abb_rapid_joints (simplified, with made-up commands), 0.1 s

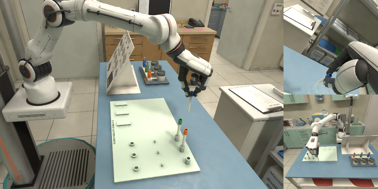R joints 32 33 65 8 54 -50, 755 -339 168, 7 -2 -100, 99 -12 7, 0, tips 21 52 176, 23 80 178, 9 64 89, -14 61 79, -31 59 73. Torso joints 450. Base. Camera 440 -939 541, 15 84 -52, 99 -16 4
MoveAbsJ [32.1,33.0,64.6,8.0,53.7,-49.7], v10, fine, tool0;
g_MoveTo 0.0;
Set_thumb [21.4,51.9,176.4];
Set_index [23.2,80.3,178.1];
Set_middle [9.5,64.3,88.8];
Set_ring [-14.0,61.0,79.4];
Set_little [-31.0,59.1,72.6];
Set_torso [449.7];
Set_base [0.0,0.0,0.0];

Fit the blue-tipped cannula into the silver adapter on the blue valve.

MoveAbsJ [27.9,28.3,71.0,7.0,50.5,-45.2], v400, fine, tool0;
g_MoveTo 0.4;
Set_thumb [23.8,64.7,172.4];
Set_index [24.5,68.4,174.2];
Set_middle [9.4,63.8,88.8];
Set_ring [-14.2,61.4,79.0];
Set_little [-30.4,58.9,73.1];
Set_base [0.0,-0.1,0.0];
